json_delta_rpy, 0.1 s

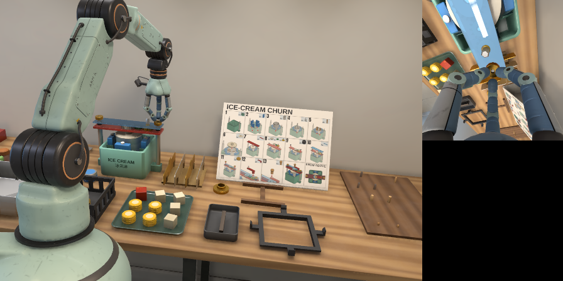R 533 -177 226, 0 1 -100, 52 -86 -1, 13, tips 0 -14 147, 12 7 147, -13 8 147. Base. Camera -745 -294 679, 92 -6 -39, -4 -100 5

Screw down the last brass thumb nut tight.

{"arm": {"rotation": {"roll": 0.1, "pitch": -0.2, "yaw": 13.1}}}
